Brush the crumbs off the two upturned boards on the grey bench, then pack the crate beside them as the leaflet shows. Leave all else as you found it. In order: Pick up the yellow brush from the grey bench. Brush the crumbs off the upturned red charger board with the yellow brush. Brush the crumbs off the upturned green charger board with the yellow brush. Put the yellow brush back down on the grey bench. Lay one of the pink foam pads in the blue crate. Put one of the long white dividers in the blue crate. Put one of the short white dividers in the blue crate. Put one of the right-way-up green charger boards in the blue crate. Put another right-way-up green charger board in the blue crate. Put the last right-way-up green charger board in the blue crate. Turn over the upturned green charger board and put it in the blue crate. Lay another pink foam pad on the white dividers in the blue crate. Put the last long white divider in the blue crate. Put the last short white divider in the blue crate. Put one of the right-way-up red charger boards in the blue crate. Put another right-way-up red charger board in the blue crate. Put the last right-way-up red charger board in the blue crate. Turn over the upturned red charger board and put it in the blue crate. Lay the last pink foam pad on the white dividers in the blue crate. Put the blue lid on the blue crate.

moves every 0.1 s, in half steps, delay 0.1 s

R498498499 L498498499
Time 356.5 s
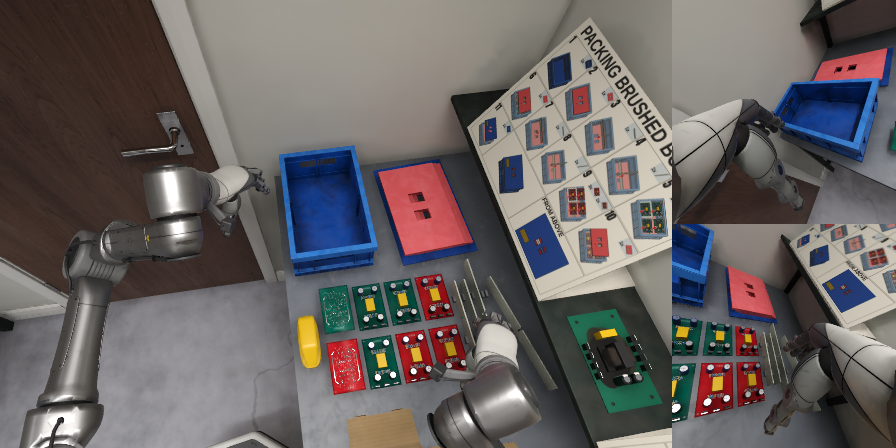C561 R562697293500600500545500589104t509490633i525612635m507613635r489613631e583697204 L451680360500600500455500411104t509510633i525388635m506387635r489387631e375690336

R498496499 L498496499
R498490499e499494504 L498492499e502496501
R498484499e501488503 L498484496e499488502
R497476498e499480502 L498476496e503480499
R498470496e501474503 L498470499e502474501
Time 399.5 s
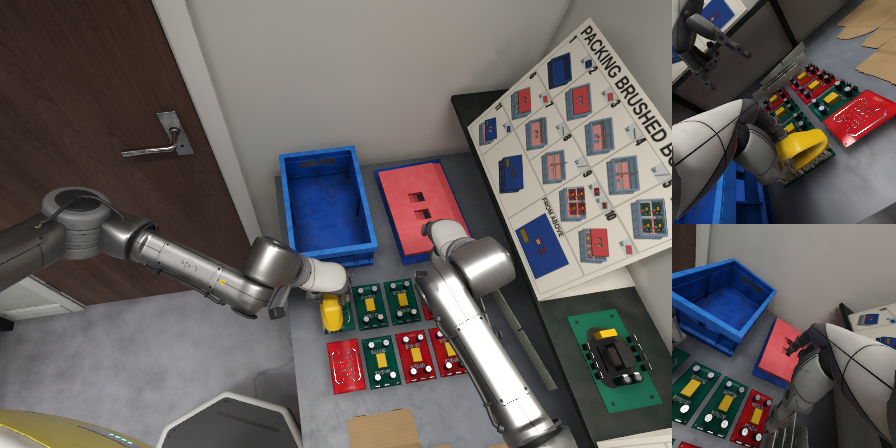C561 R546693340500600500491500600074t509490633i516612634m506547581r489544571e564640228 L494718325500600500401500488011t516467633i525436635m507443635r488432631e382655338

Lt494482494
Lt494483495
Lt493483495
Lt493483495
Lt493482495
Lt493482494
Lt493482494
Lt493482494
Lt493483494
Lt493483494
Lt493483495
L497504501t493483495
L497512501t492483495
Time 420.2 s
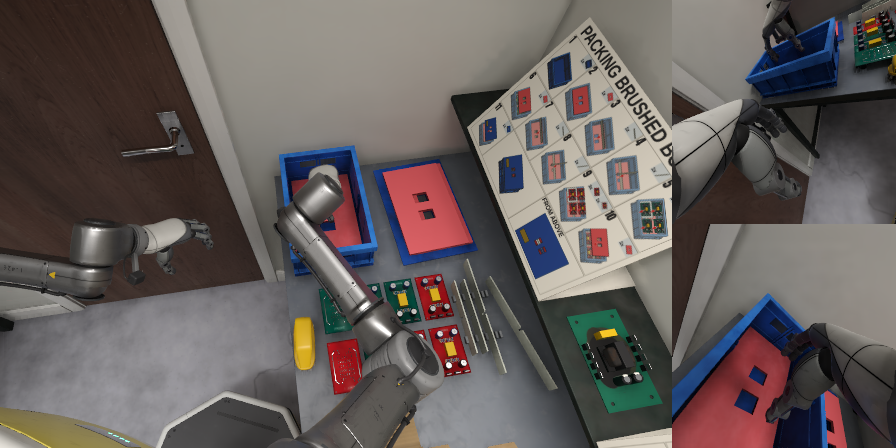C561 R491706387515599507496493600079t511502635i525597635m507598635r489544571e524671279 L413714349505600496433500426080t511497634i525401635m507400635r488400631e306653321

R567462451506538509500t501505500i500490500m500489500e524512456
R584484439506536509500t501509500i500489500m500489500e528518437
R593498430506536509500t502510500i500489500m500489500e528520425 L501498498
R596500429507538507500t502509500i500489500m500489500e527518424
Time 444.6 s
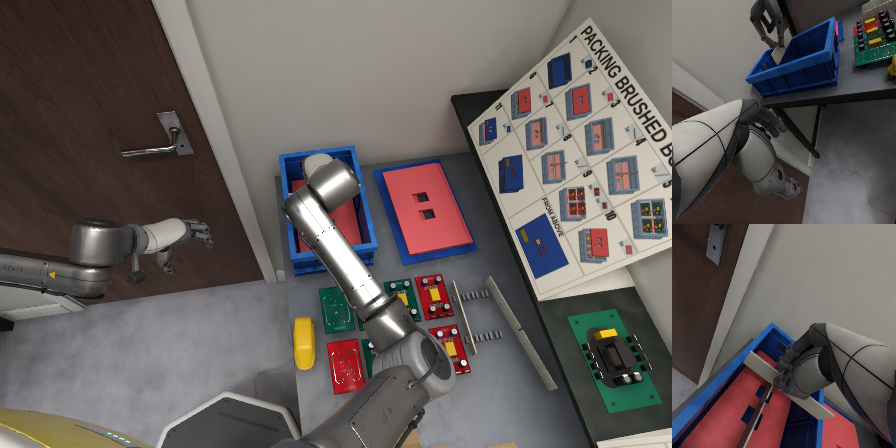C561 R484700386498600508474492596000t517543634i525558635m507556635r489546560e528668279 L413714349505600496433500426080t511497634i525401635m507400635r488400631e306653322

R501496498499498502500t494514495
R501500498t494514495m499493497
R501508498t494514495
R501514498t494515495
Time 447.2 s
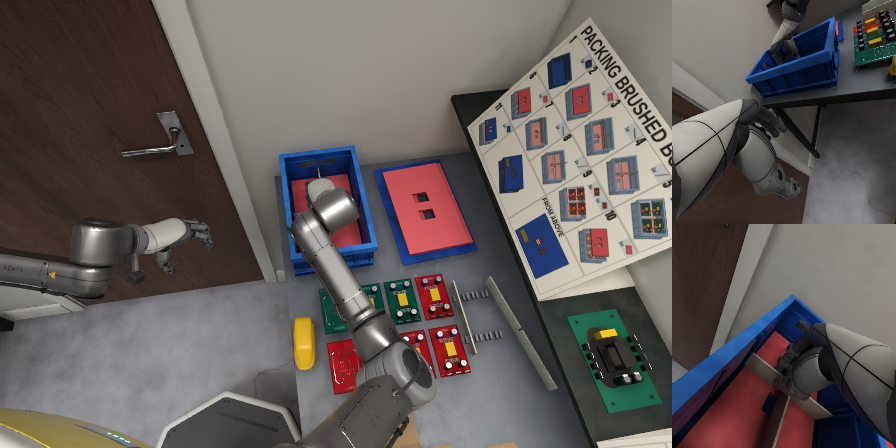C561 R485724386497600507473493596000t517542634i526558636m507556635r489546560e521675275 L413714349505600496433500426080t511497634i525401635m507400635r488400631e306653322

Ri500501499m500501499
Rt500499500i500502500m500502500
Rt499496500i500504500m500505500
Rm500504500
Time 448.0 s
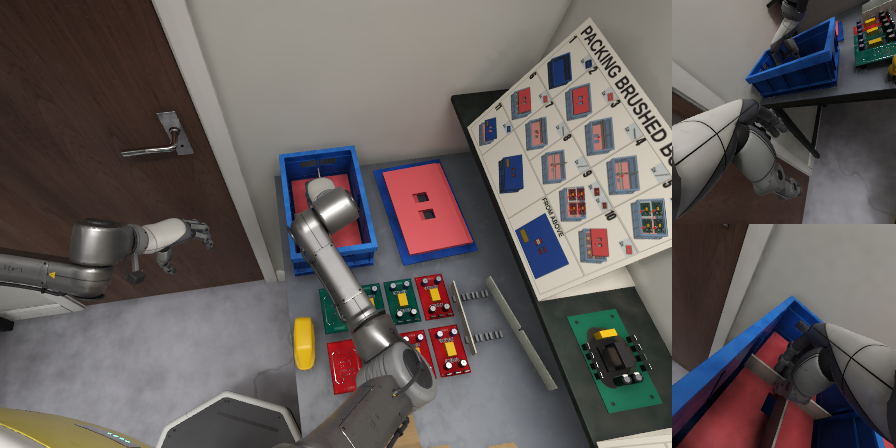C561 R485722386497600507473493596011t516537634i525564635m507564635r489545565e523674275 L413714349505600496433500426080t511497634i525401635m507400635r488400631e306653321

R499474497r500499505
Rr500499504
Rr500499502
hold
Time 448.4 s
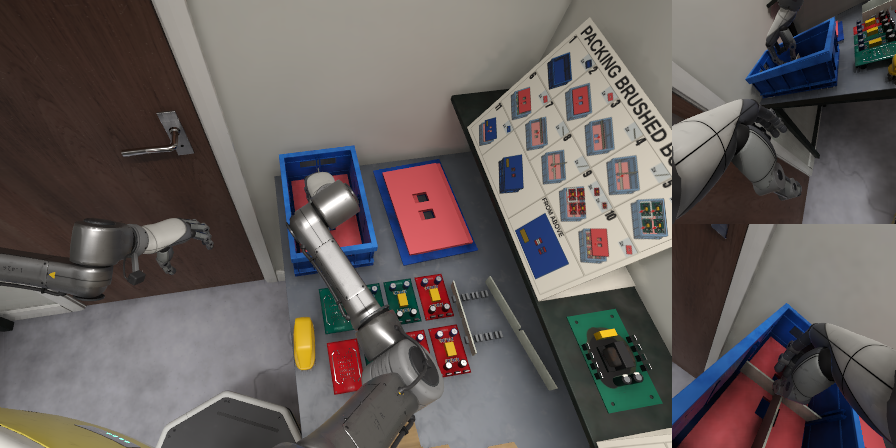C561 R485718386497600507473493596012t516537634i525564635m507564635r489544571e524673276 L413714349505600496433500426080t511497634i525401635m507400635r488400631e306653321

hold
Rt500499501i500503501
Rt498489502i500514503m499493494
Rt495473503i498531503m498481474
Rt494463500i496538500m499483457
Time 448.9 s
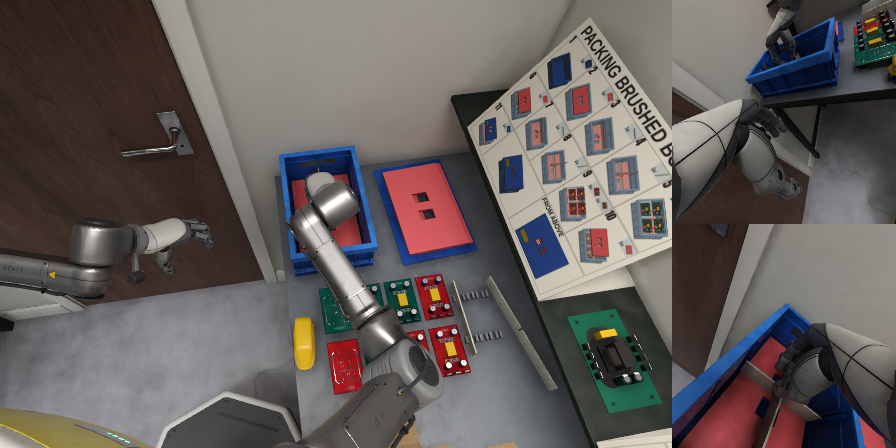C561 R485718386497600507473493596019t515531635i526573637m507560632r489543571e524673276 L413714349505600496433500426080t511497634i525401635m507400635r488400631e306653321

Rt494464497i492533496m500491455
Ri494519496m501500473
Ri495508497m501500490
Rm501501496
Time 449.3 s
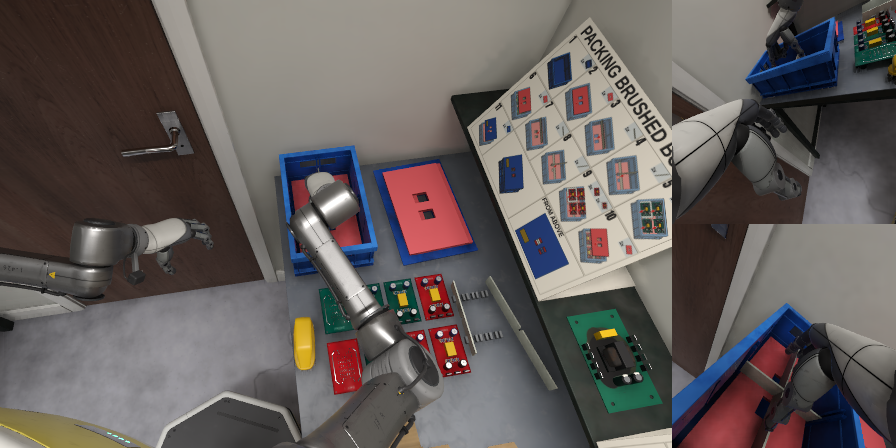C561 R485718386497600507473493596071t509492634i518612635m506546583r489543571e524673276 L413714349505600496433500426080t511497634i525401635m507400635r488400631e306653321

hold
R501482498t501505500i500498500
R501456498t501509501i499495500
R503428495498502499500t502511501i500493500
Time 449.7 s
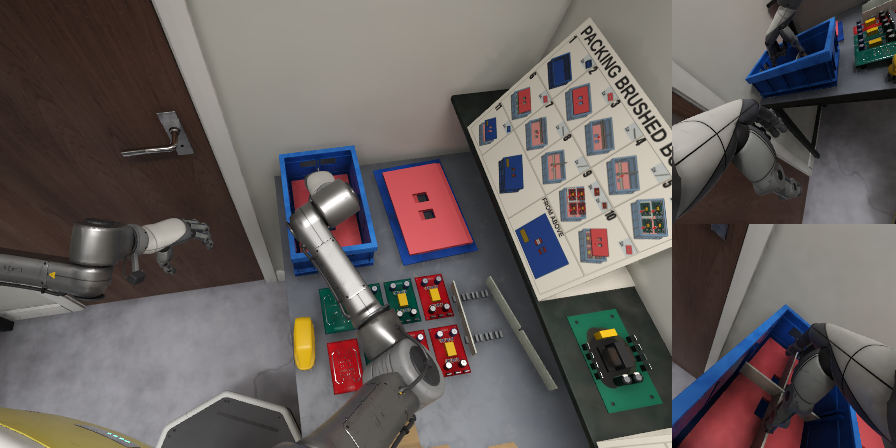C561 R485714386497600507473493596064t510495634i517603637m507547580r489543571e525671276 L413714349505600496433500426080t511497634i525401635m507400635r488400631e306653321

R508406488499502497500t502510500i500495498
R527414470501502496500t502511500i500497498
R552450444499502494500t502510500i500496499
R573482424498504496500t502510500i500493500
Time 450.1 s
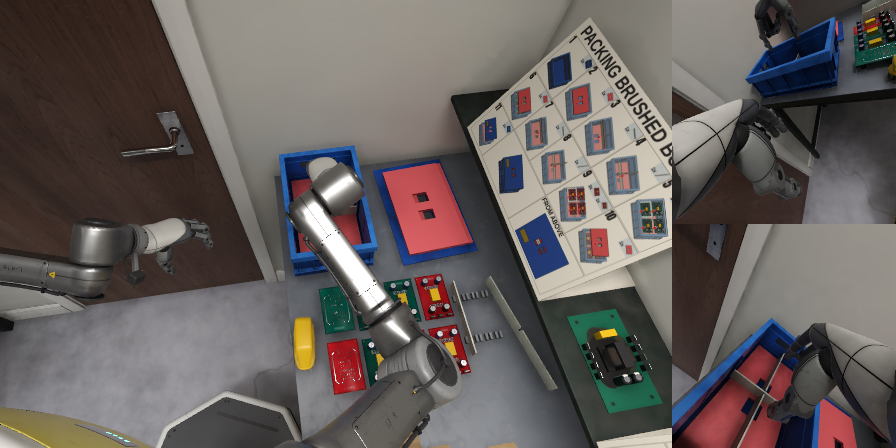C561 R490699380501600507475493597048t512508634i516598635m507547580r489543571e533667273 L413714349505600496433500426080t511497634i525401635m507400635r488400631e306653321

R580494416498504496500t502510500i500490500
R580498416498504496500t502510500i500489500
R580500416499502494500t502509500i500489500
R580500416499502494500t501508500i500489500
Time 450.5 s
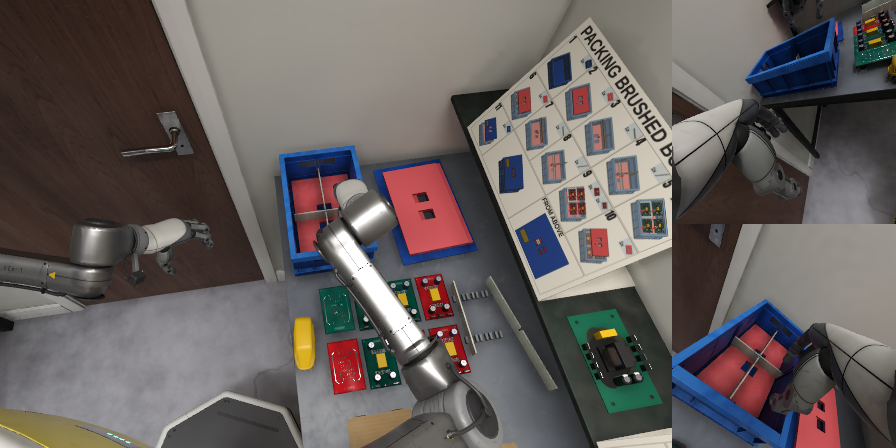C561 R507698363504600507477494597030t514520634i516585635m507547580r489543571e544665255 L413714349505600496433500426080t511497634i525401635m507400635r488400631e306652321

R580500416498504496500t499498500i500498500
R577504417498504496500t500504499i501493499m500500498r500500498
R576512419499504494500t500498500i500498500m499500500r500500501
R570532424t501503500i500496500r500500501
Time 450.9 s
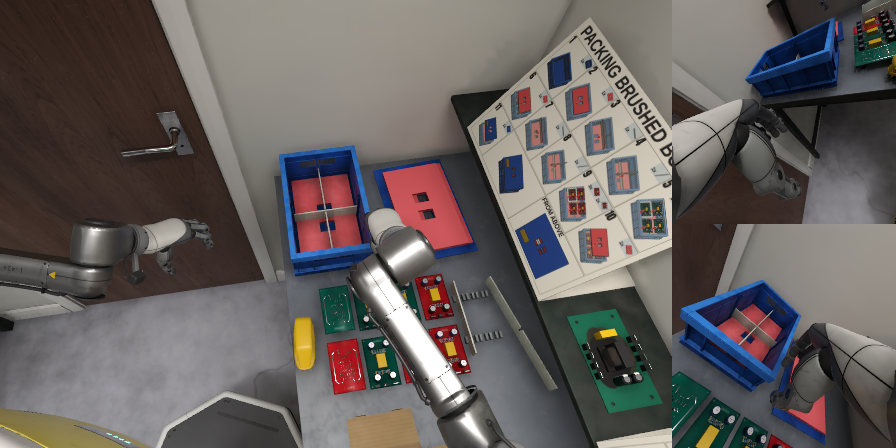C561 R521699348507600506479495598024t514523634i517578635m507547579r489543570e551661240 L413714349505600496433500426080t511497634i525401635m507400635r488400631e306652321

R561558435499504494500m500500501r500500501
R549580448499504494500t500508499i500492499m500500498r500500498
R536594461499504494500t500501500i499499500m501500500r500500499
R524588471t500503500i500497500
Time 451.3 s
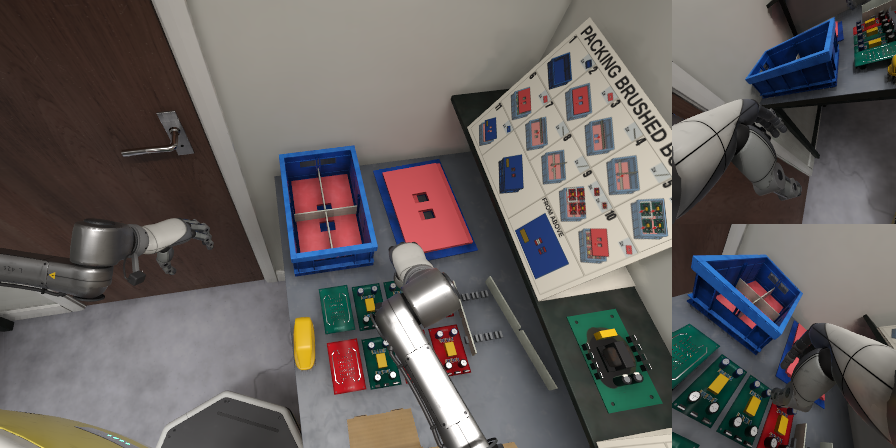C561 R534715335510599505482497598017t515527633i517573635m507547579r489543570e552661221 L413714349504600496433500426080t511497634i525401635m507400635r488400631e306652321

R517570478499502497500t500498501i500503501m500500502r500500501
R510544485i500502500
R504520491
R501504496501500498500
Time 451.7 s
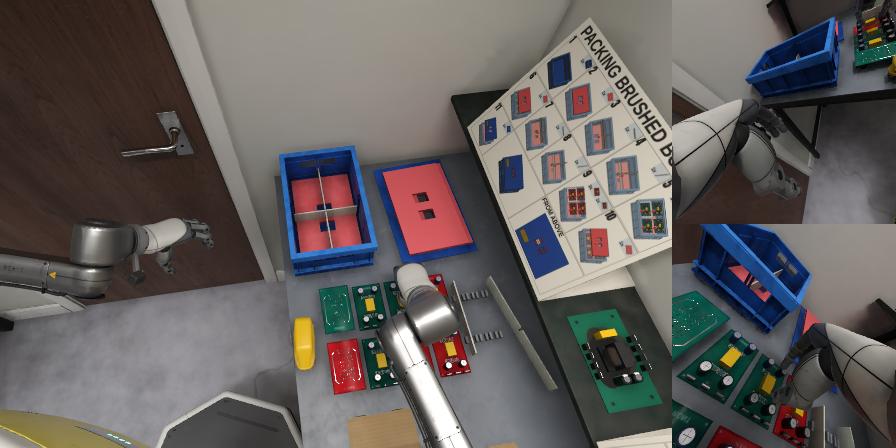C561 R537726331511599505483497598020t514525634i517576635m507547581r489543571e549664218 L413714349504600496433500426080t511497634i525401635m507400635r488400631e306652322

hold
hold
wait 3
R497498501
hold
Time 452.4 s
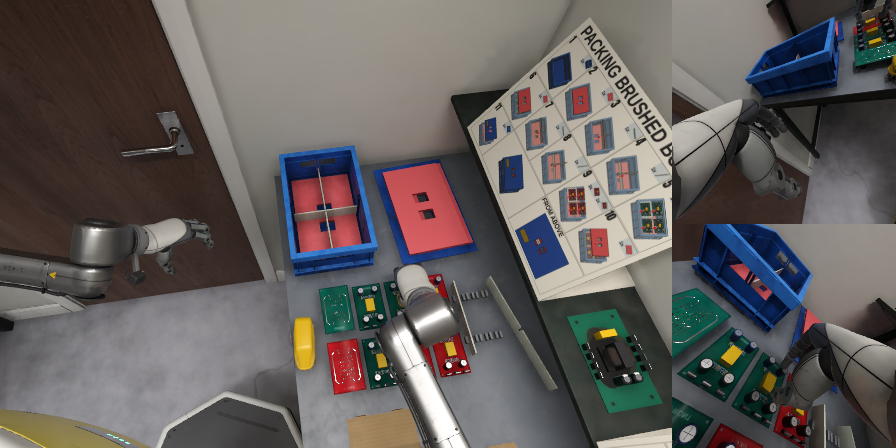C561 R537726331512599505483497598020t514525634i517576635m507547581r489543571e549665218 L413714349504600496433500426080t511497634i525401635m507400635r488400631e306652322

hold
hold
R498512499
R498526499
R498532499
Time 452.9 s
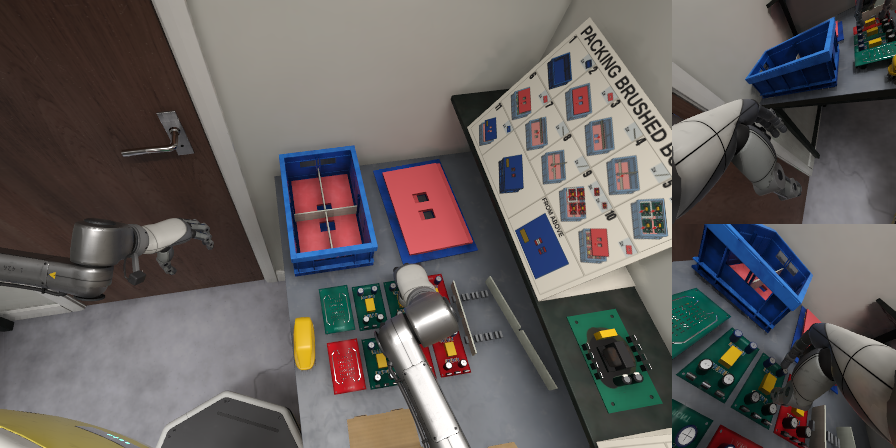C561 R537728332512599505483497598020t514525634i517576635m507547581r489543571e548666218 L413714349504600496433500426080t511497634i525401635m507400635r488400631e306653322

R498528499t501503500i500499500
R498522499t501506500i500496500
R498514499
R499508497t500500499i499496500
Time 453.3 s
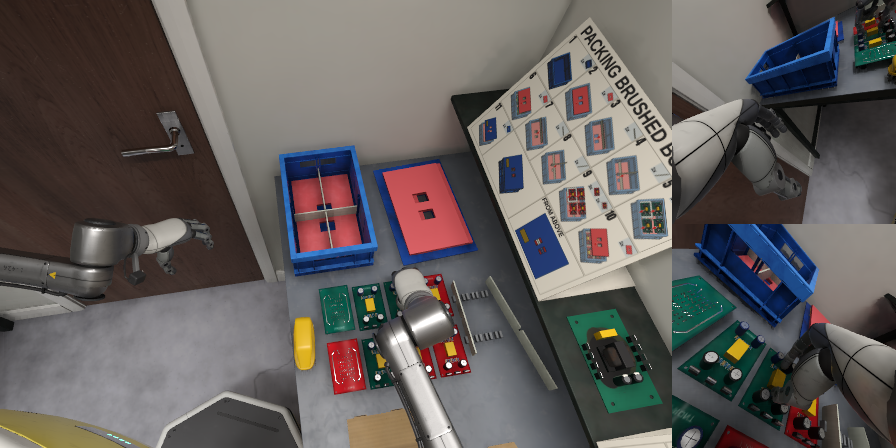C561 R537733332512599505483497598018t515527634i517575635m507547581r489543571e546668219 L413714349504600496433500426080t511497634i525401635m507400635r488400631e306652322

Rt500498500i500498500
Rt501507499i501494499m500500499
Rt501514497i502488497m500500496r500500497
Rt502519495i502483495
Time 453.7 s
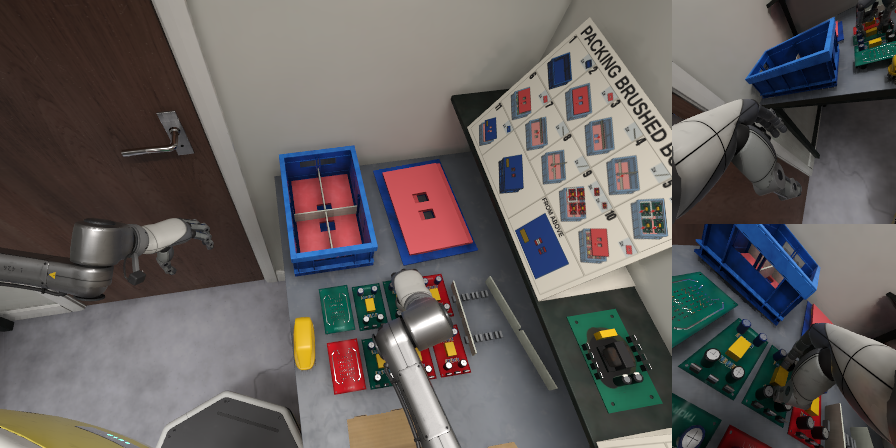C561 R537734332512599505483497598014t515530634i517573635m507547580r489543571e546669219 L413714349504600496433500426080t511497634i525401635m507400635r488400631e306652322

Rt501514496i502486496m500500496r500500497
R498490499t500506498i501493498m500500497r500500497
R498478499t500506499m500500497r500500497
R498464499t500506499m500500497r500500497
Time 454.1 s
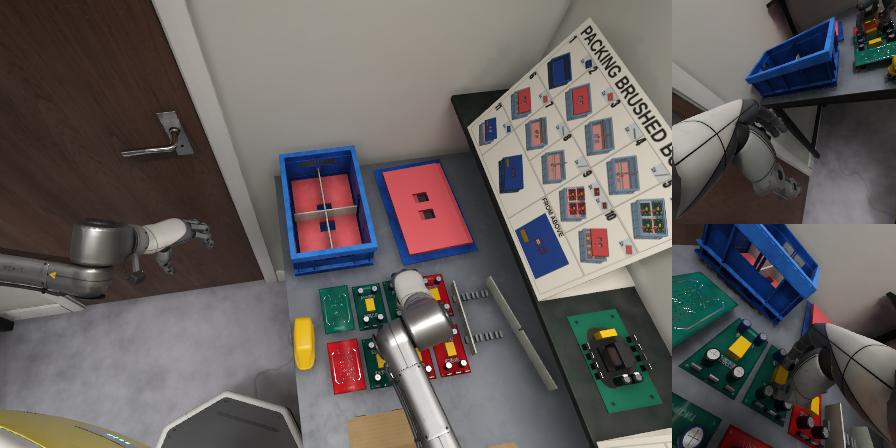C561 R537733332512599505483497598013t515530634i517572635m507547575r489544567e546668219 L413714349504600496433500426080t511497634i525401635m507400635r488400631e306653322

R498452499t500507499i500494499m500500497r500501497
R497434501
R497418505t500508498m500500497r500501498
R493408510t501508498i501492498r500501498
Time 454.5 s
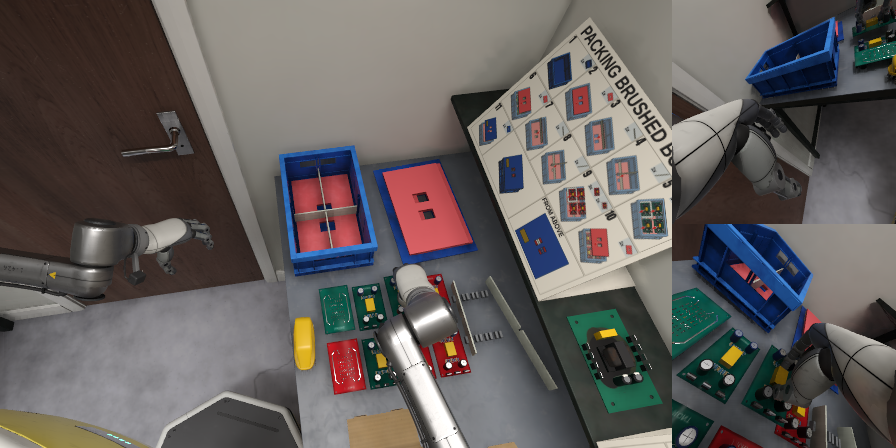C561 R537724332512599505483497598013t515530634i516572635m507547572r489544564e549664218 L413714349504600496433500426080t511497634i525401635m507400635r488400631e306652322

R491398513t500510498i501490498m500501497r500501498
R481406528t501511497i502489497
R469426554t501513496i502487496r500501498
R457454575t501511497i502489497m500501499
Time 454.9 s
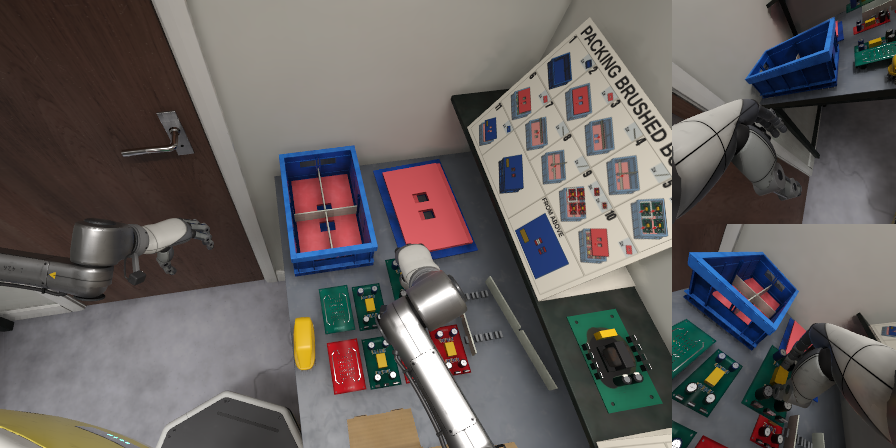C561 R534703337512599506483497598013t515531634i517572635m507548569r489545561e555657227 L413714349504600496433500426080t511497634i525401635m507400635r488400631e306653322

R451478588t500507499i500494499
R446492591t500507499
R446498591t500509498i500492498
R447498590t501510497i502490497
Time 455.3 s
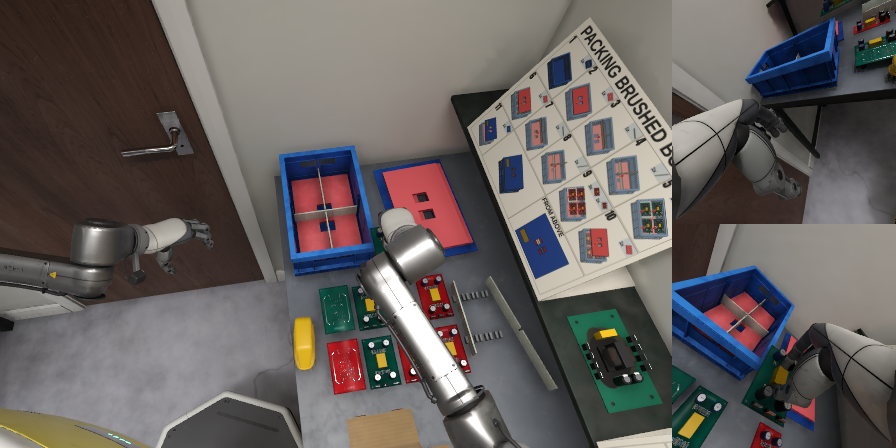C561 R524699356512599505483497598014t515531634i516573635m507549568r489546560e550662248 L413714349504600496433500426080t511497634i525401635m507400635r488400631e306653322

R447498590t500512497i502488497
R446498591t500514496i502487496
R446498591t501516496i502485496
R446498591t501516495
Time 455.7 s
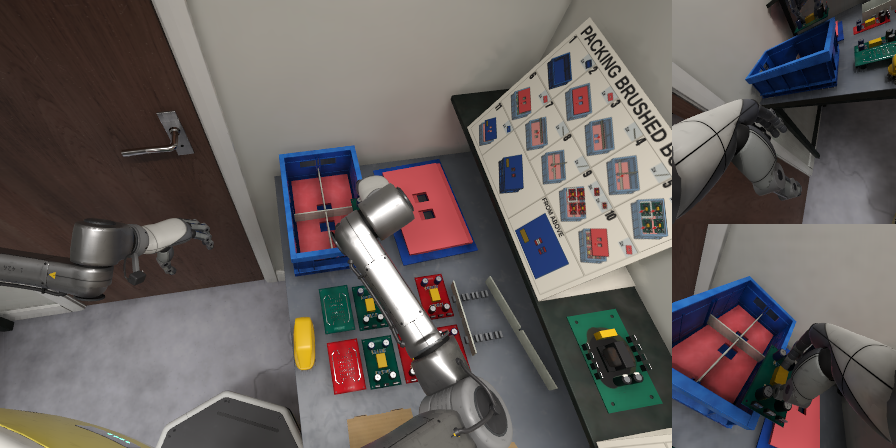C561 R514699375512599504483498598013t515531634i516572635m507549568r489546560e540663269 L413714349504600496433500426080t511497634i525401635m507400635r488400631e306653321

R449498591t501516495
R448498588t501516495i502485496
R451498585t500516495
R459504571t500515496
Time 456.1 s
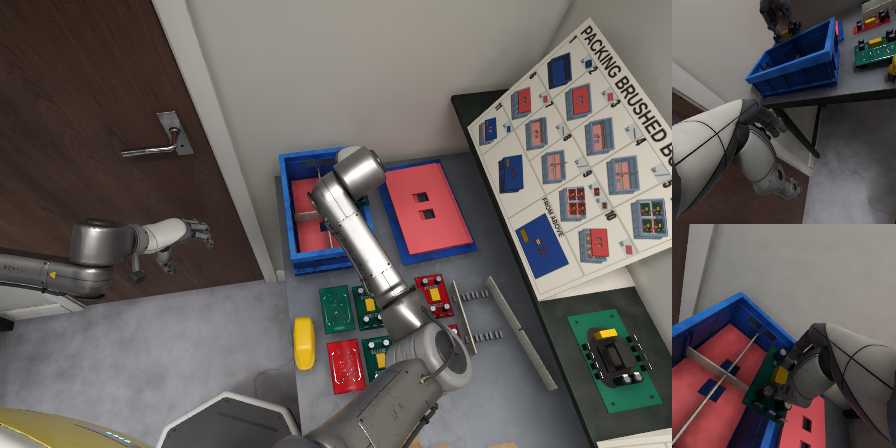C561 R503699395512599504483498598013t515531634i516572635m507549568r489546560e528661287 L413714349504600496433500426080t511497634i525401635m507400635r488400631e306653321

R471508550t500515496
R484510528t500515496
R495506511503502499500t500516495
R500502500t500513496i502487496
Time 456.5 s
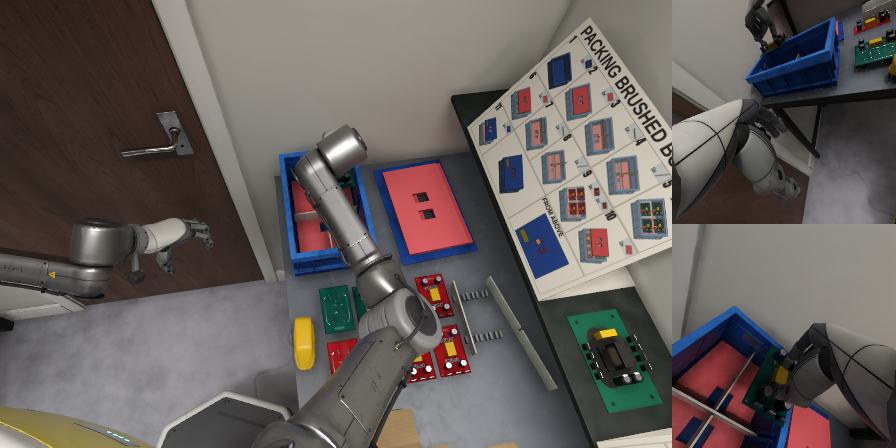C561 R497701405512599505483498598013t515531634i516572635m507549568r489546560e521660294 L413714349505600496433500426080t511497634i525401635m507400635r488400631e306653321

Rt499508498i501492498
Rt499506499i501493499
R501498498t499506499i501494499r500500501
Rt499507499m500500501
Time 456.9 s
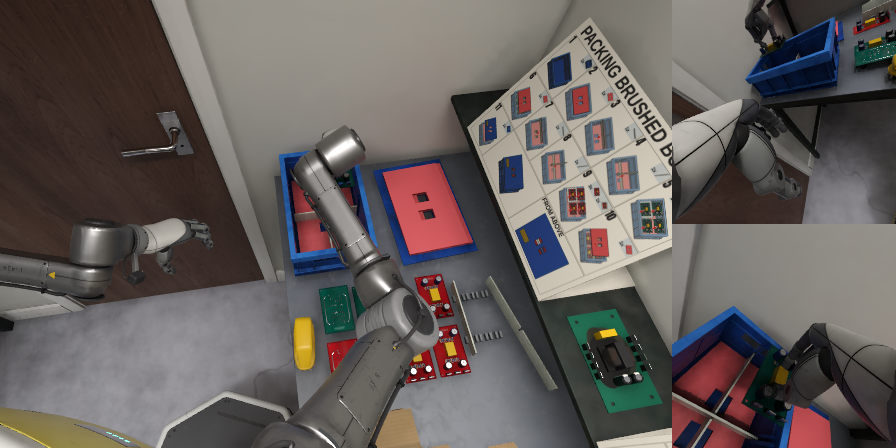C561 R497701405512599505484497599014t515530634i516572635m507549568r489546560e521660293 L413714349505600496433500426080t511497634i525401635m507400635r488400631e306653321

Rt500507498
Rt500507498
R502498497t500507498
Rt500507498
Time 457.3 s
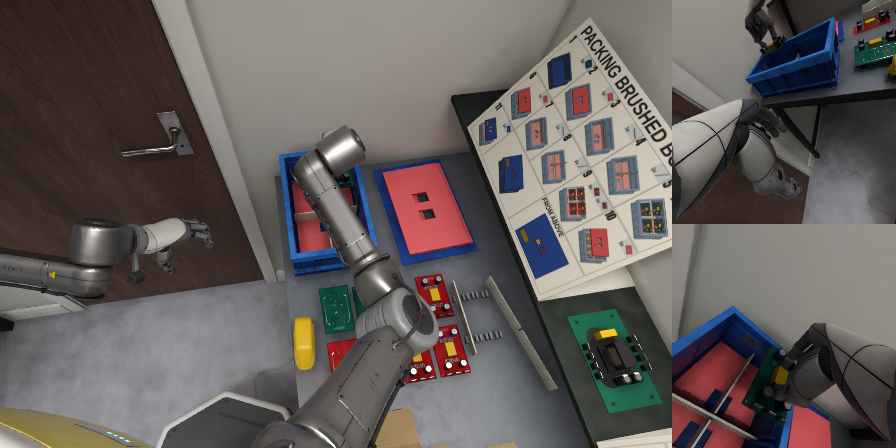C561 R497701405512599505484497599014t515530634i517572635m507549569r489546561e521660293 L413714349505600496433500426080t511497634i525401635m507400635r488400631e306653321

Rt499507498
Rt499507498
Rt499507498
R501498496t499507498
